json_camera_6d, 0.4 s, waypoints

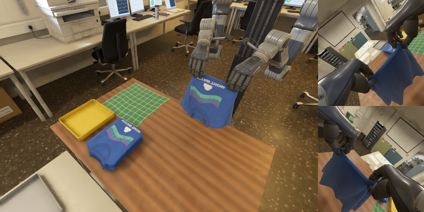R 194 -149 746, -9 87 49, -32 44 -84, 1, tips 15 43 121, 22 59 125, 4 59 124, -12 56 121, -28 57 109. L 318 -83 674, -22 80 56, 81 -17 56, 2, tips 16 -41 123, 20 -59 125, 4 -57 125, -12 -52 122, -28 -53 109. Base. Camera 1514, 1 -73 -68
{"right": {"position": [0.194, -0.149, 0.746], "rotation": [0.943, 0.233, -0.239, -0.321, 0.436, -0.841], "gripper": 0.001, "thumb": [0.015, 0.043, 0.121], "index": [0.022, 0.059, 0.125], "middle": [0.004, 0.059, 0.124], "ring": [-0.012, 0.056, 0.121], "little": [-0.028, 0.057, 0.109]}, "left": {"position": [0.318, -0.083, 0.674], "rotation": [-0.538, -0.580, 0.612, 0.814, -0.170, 0.556], "gripper": 0.002, "thumb": [0.016, -0.041, 0.123], "index": [0.020, -0.059, 0.125], "middle": [0.004, -0.057, 0.125], "ring": [-0.012, -0.052, 0.122], "little": [-0.028, -0.053, 0.109]}, "base": [0.000, 0.000, 0.000]}

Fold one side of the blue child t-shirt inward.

{"right": {"position": [0.232, -0.171, 0.785], "rotation": [0.943, 0.233, -0.239, -0.321, 0.437, -0.840], "gripper": 0.000, "thumb": [0.017, 0.051, 0.118], "index": [0.021, 0.051, 0.122], "middle": [0.005, 0.057, 0.123], "ring": [-0.012, 0.056, 0.122], "little": [-0.028, 0.057, 0.109]}, "left": {"position": [0.355, -0.104, 0.714], "rotation": [-0.531, -0.580, 0.617, 0.821, -0.171, 0.545], "gripper": 0.000, "thumb": [0.017, -0.053, 0.118], "index": [0.020, -0.048, 0.122], "middle": [0.004, -0.053, 0.124], "ring": [-0.012, -0.052, 0.122], "little": [-0.028, -0.054, 0.109]}, "base": [0.000, 0.000, 0.000]}
